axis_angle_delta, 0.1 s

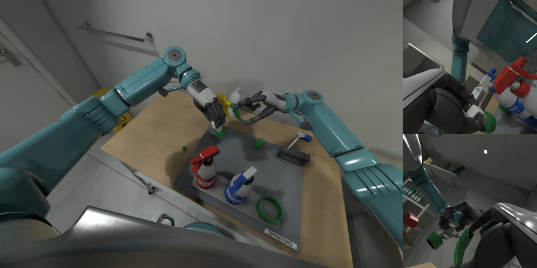R 483 -57 1080, -29 77 -57, -4 58 81, 46, tips 15 6 124, 15 89 125, 6 45 63. L 422 28 1086, -18 -47 -86, 62 62 -47, 14, tips 14 -29 124, 21 -60 124, 5 -56 126. Base. Camera 129 15 1397, 61 12 -78, 20 -98 0

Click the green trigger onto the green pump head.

right position: -1.2 -2.8 1.0; rotation: -0.19 -0.04 0.98 7.6; gripper: 3.1; thumb: 0.1 1.2 0.0; index: 0.1 -1.2 0.0; middle: 0.0 0.0 0.0
left position: -1.5 -2.2 0.0; rotation: -0.22 -0.91 -0.34 8.8; gripper: 0.0; thumb: -0.2 -1.0 -0.3; index: 0.0 0.2 -0.1; middle: 0.0 0.8 -0.3
